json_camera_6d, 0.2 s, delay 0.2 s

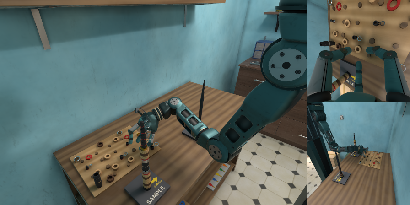R -77 185 771, -50 84 23, 80 34 49, 44, tips 0 -30 152, 26 15 152, -26 15 153. Base. Camera 625, -3 -87 -49
{"arm": {"position": [-0.077, 0.185, 0.771], "rotation": [-0.332, -0.427, 0.841, 0.800, 0.345, 0.491], "gripper": 0.044, "thumb": [0.000, -0.030, 0.152], "index": [0.026, 0.015, 0.152], "middle": [-0.026, 0.015, 0.153]}, "base": [0.000, 0.000, 0.000]}

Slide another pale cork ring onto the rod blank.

{"arm": {"position": [-0.096, 0.215, 0.763], "rotation": [-0.389, -0.335, 0.858, 0.811, 0.317, 0.492], "gripper": 0.044, "thumb": [0.000, -0.030, 0.152], "index": [0.026, 0.015, 0.152], "middle": [-0.026, 0.015, 0.152]}, "base": [0.000, 0.000, 0.000]}
